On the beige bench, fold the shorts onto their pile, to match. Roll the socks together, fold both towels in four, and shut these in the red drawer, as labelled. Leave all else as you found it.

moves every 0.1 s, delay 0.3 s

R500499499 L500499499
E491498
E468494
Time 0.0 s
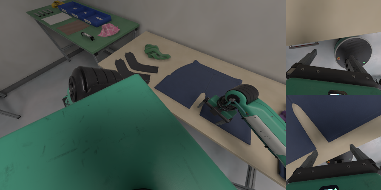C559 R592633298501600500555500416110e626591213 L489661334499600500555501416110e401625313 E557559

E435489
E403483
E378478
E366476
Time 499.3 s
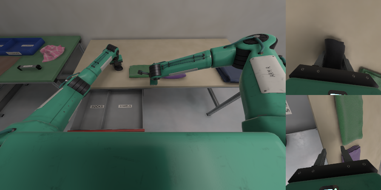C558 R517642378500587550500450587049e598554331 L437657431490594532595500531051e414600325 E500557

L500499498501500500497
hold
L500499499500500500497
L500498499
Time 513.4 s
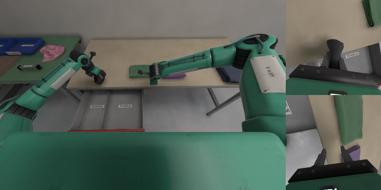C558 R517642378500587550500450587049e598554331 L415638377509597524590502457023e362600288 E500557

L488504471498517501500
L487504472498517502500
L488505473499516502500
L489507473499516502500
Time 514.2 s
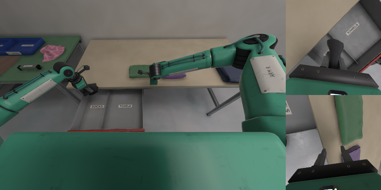C558 R517642378500587550500450587049e599554331 L403643352514598512558501418023e347589267 E500557

L490514478499516503500
L491515478499516503500
L492517479499516502500
L493518481499516502500
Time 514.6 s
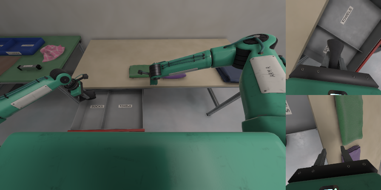C558 R517642378500587550500450587049e599554331 L398648342513599507535502407023e343584260 E500557

L494519481499516502500
L495521482499514502500
L496525483500508502500
L498531485
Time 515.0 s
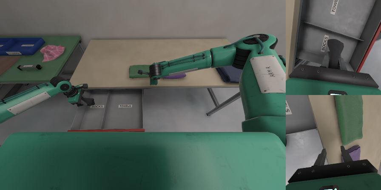C558 R517642378500587550500450587049e599554331 L395657333510599502511501401023e341580256 E500557

L499537486
L499540487e504512501
L499533490
L500522493
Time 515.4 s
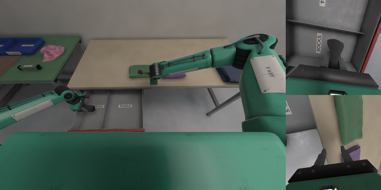C558 R517642378500587550500450587049e599554331 L393670326509600501501500400023e341581253 E500557

L501511496
hold
hold
L501498499
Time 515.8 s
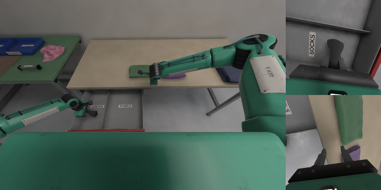C558 R517643378500587550500450587049e599554331 L392683322509600500501500400023e342586253 E500557

hold
hold
hold
L501499500
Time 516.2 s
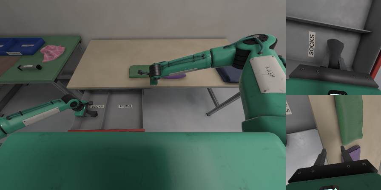C558 R517643378500587550500450587049e599554331 L392684322508600500501500400023e343586253 E500557

hold
hold
hold
hold
hold
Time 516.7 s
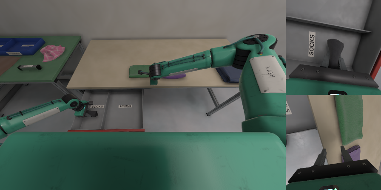C558 R517643378500587550500450587049e599554331 L392684323508600500501500400023e343586253 E500557

hold
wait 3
L501503501501501500500
L502509504502501500500
L502513506502501500500
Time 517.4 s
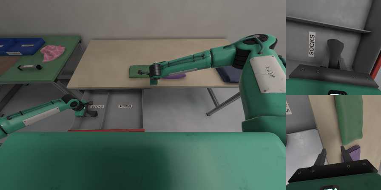C558 R517643378500587550500450587049e599554331 L392684323508600500501500400023e343586253 E500557

L501515509503500500500
L501515512504500500500
L501514513504500500500
L501512515504500500500
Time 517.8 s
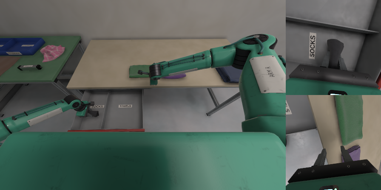C558 R517643378500587550500450587049e599554331 L392688325509600503500503400023e344589254 E500557

L502511517504501500500
L501510518504501500500
L501509519504500500500
L501508519
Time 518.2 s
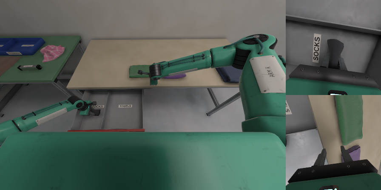C558 R517643378500587550500450587049e599554331 L393695331509599508500508400023e347595256 E500557

L501507517502500501500
L501506514
L500503509
L500502504
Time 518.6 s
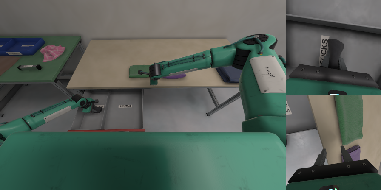C558 R517643378500587550500450587049e599554331 L393699340509599512500512401023e350601259 E500557

hold
hold
L501500499
hold
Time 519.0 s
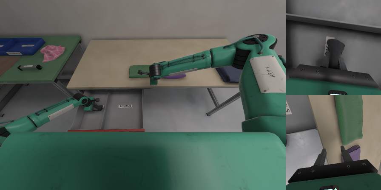C558 R517643378500587550500450587049e598554332 L393701344509599513500513401023e352604262 E500557

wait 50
L501499499500500500540
L501496499501500500540
L500487499501500500540
L500477498501499501534
L501472498
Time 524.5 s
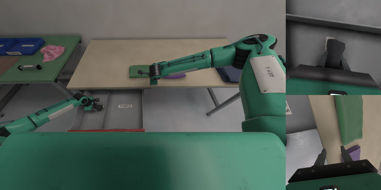C558 R517643378500587550500450587049e598554332 L393701344509599513500513401038e352604262 E500557

L502471498502500502500
L501472498502500502500
L502474497
L503479497501499501500
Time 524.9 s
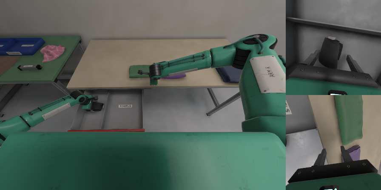C558 R517643378500587550500450587049e599554331 L393691344507599515501515401093e350599261 E500557

L502485498
L501492499
hold
L501499499
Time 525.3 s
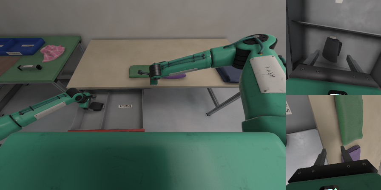C558 R517643378500587550500450587049e599554331 L394681343505598518501518402093e346594259 E500557

hold
hold
hold
hold
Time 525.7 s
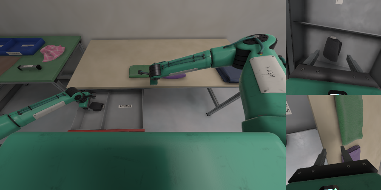C558 R517643378500587550500450587049e599554331 L394680343505598518501517402093e346593259 E500557

R501499501 L507487500502500501495
R501500503499500500500 L514475501503500502487
R501500505499499500500 L521464502504500502500
R501500507499499500497 L526459504504500502492
R501500508498499500497 L530460507505500503500
R500501507 L532466509505500503495
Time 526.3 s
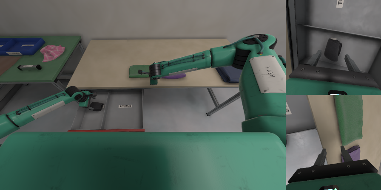C558 R517643379500587549499451587049e598554331 L397675343504598520501520402080e346592259 E500557

R500501507499499500500 L535471511504500502500
R501500507498499500500 L537476514503500501496
R501500507 L540478518503500500500
R501500507499499501500 L542480522502500500496
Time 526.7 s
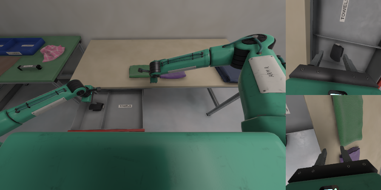C558 R517643383500588547498453588046e597554332 L409658346500596527500527404067e347593264 E500557

R501500507499499501500 L542482526502500500500
R501500507498499500500 L543484528503500500495
R500501507 L543489529503500500500
R500500507499500500500 L541493529503500500500
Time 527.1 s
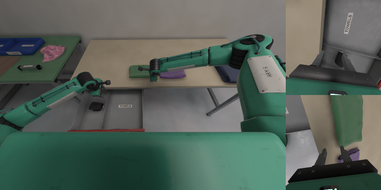C558 R517644386499589545497455589046e597555332 L426649354500595530500530405059e357602277 E500557

R501500507498499500500 L540495529502499500500
R501500508 L539498529502498500495
R501501509498499500500 L538499530502498500500
R500500509498499500500e492500503 L538500531502498500497
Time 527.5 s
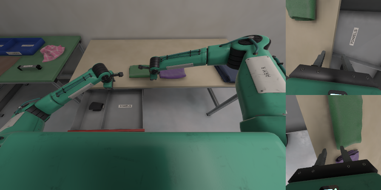C558 R517644389498590543496457590046e595555332 L444644367500594534500534406054e372609293 E500557

R500500509498499500500 L537502533502497500500
R500500509 L535503532
R500500507499499500500 L528503526502499500500
R500500504 L518503518502499500500
